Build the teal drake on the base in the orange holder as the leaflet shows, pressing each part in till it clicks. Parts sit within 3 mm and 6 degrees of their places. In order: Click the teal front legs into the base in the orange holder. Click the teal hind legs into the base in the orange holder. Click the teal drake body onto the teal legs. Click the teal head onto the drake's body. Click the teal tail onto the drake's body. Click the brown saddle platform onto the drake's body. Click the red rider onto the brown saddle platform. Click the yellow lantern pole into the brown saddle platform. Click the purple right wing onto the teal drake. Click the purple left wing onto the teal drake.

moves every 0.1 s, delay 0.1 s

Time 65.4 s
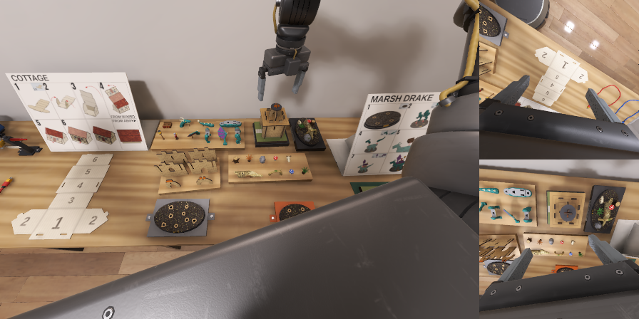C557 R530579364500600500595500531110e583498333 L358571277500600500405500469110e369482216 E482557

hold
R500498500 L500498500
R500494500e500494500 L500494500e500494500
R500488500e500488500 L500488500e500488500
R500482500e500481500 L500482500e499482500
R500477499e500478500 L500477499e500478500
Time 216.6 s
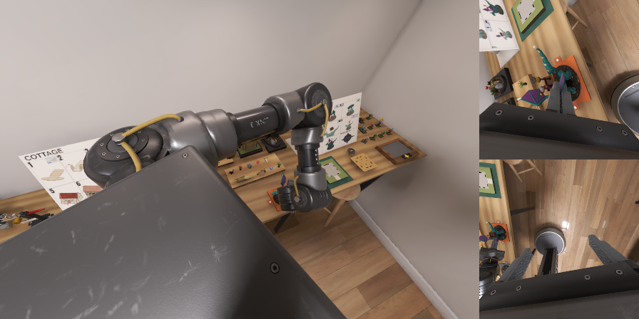C553 R633580251500600500564500423110e624499191 L558663327534583545475554420001e540560337 E550553

hold
L500500500
L500501500
L499502499
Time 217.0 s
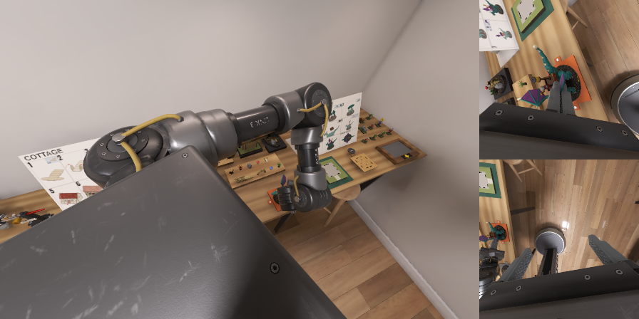C553 R633580251500600500564500423110e625499190 L558663327534583545475554419001e540560337 E550553

L498503499500501501500
L499504500
L500505501
L500505500
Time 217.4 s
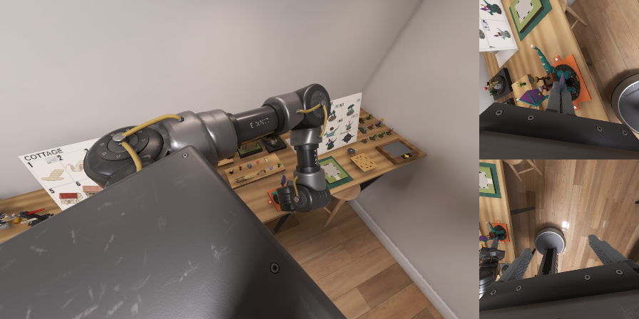C553 R633580251500600500564500423110e625499190 L557664327533583545474554420001e540561337 E550553

L500504499
hold
L500500500
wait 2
L500505500498500499500
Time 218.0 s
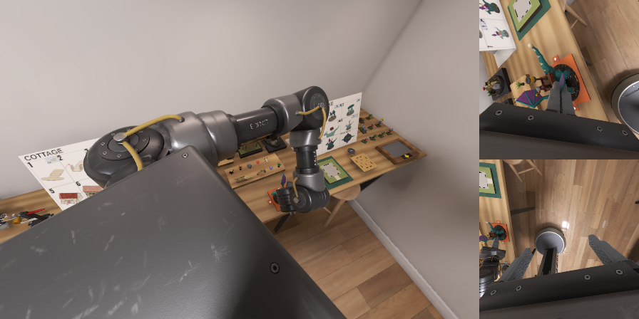C553 R633580251500600500564500423110e624499190 L557665327533583545474554420001e540563337 E550553

L499511501497500498500e487513514
L499514501496500498500e482517519
L499516502495500499500e480517520
L499516502
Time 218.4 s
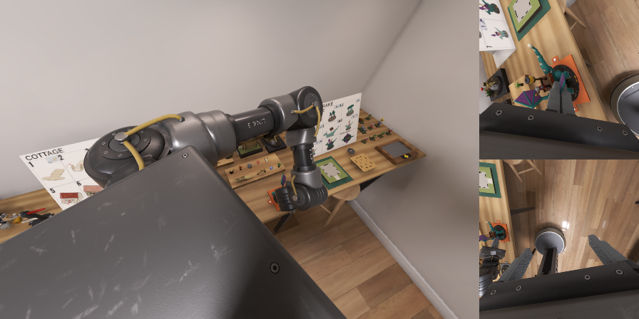C553 R633580251500600500564500423110e625499192 L558666328535583543475553419001e536566343 E550553

hold
L498512501498499501500
L499507501500499501500
L499504501501499502500
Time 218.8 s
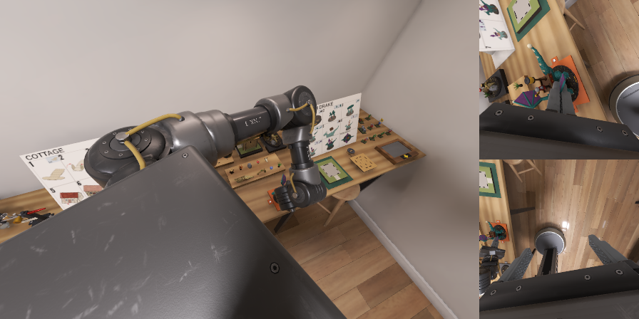C553 R633580251500600500564500423110e625499191 L558666327535583543475553419001e536566343 E550553

L499501501501499502500e508496488
L499500501
hold
hold
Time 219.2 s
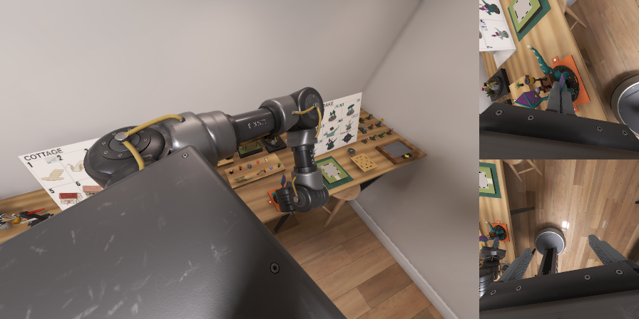C553 R633580251500600500564500423110e624499190 L558666326535583544475554419001e538564339 E550553

L498500501501500501500
hold
hold
hold
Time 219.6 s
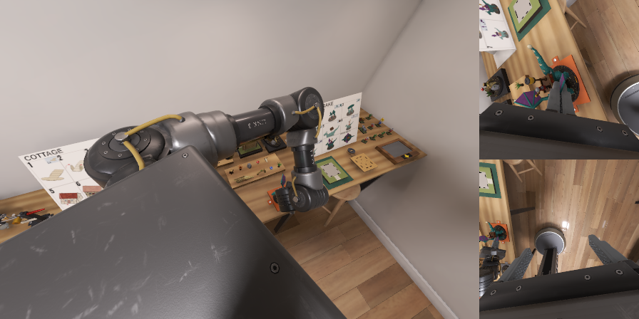C553 R633580251500600500564500423110e624499190 L557666327535583544475554419001e538565339 E550553

L499500500501499501523
hold
hold
hold
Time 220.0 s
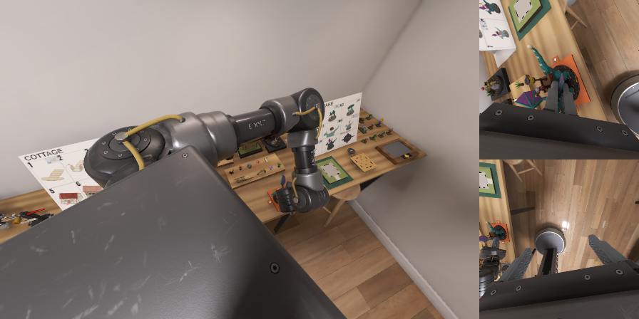C553 R633580251500600500564500423110e625499190 L557666327534583545475554420021e538565338 E550553

hold
hold
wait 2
L499499499
L498496498
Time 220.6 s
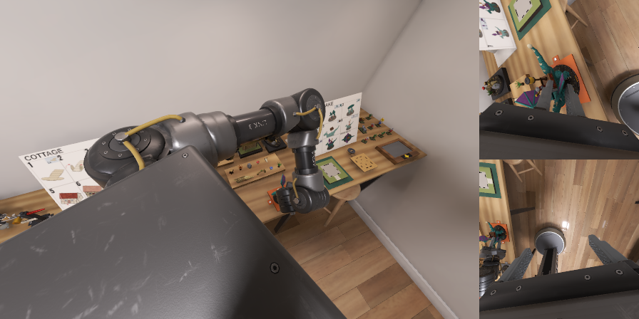C553 R633580251500600500564500423110e624499190 L557666327533583545475554420024e539565338 E550553

L496489495
L494482492e512482487
L491473488e518472478
L489466485e522463469
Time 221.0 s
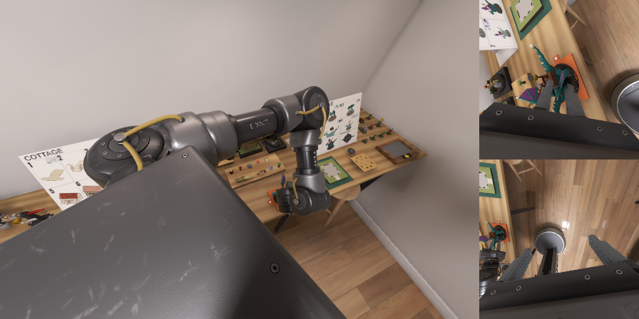C553 R633580251500600500564500423110e624499190 L556661324534583545475554420024e543558333 E550553

L488463483e522459463
Re500501500 L488465484e517462465
L489472486500500501500e511473473
L491479490e506482481
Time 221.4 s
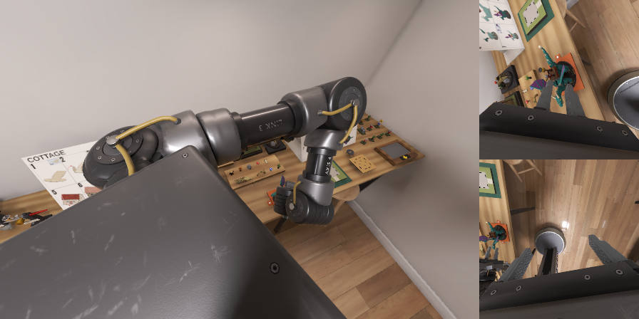C553 R633582251500600500564500423110e625501191 L551648318534583545475554420024e550546321 E550553

L495485494e504485486
L497493497500500500500e504488486
Le502495492
hold
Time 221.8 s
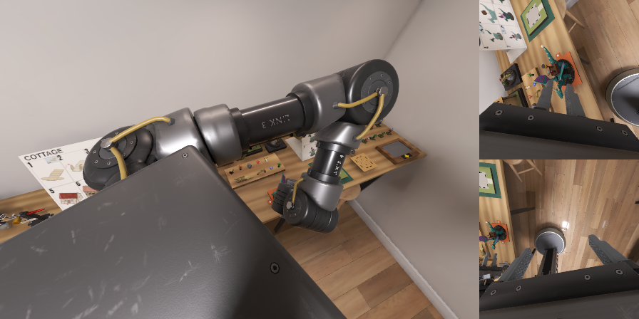C553 R633580251500600500564500423110e625499190 L549642315534583545474554420024e551539315 E550553

hold
hold
hold
hold
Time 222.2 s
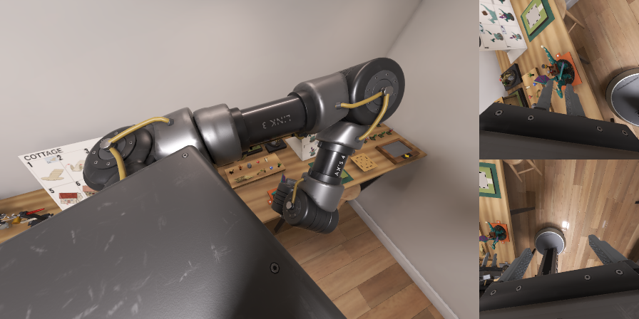C553 R633580251500600500564500423110e624499190 L549641315533583545474554420024e551539316 E550553

hold
hold
hold
hold
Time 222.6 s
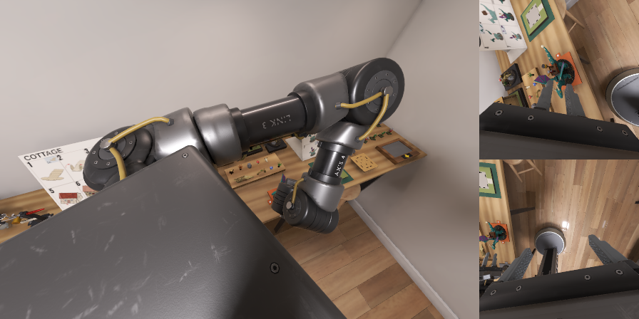C553 R633580251500600500564500423110e624499190 L549641315533583545474554420024e551539316 E550553

hold
hold
hold
hold
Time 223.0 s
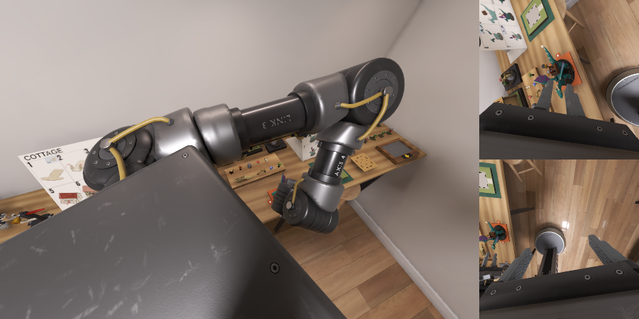C553 R633580251500600500564500423110e625499190 L549641315533583545474554420024e551539316 E550553

done
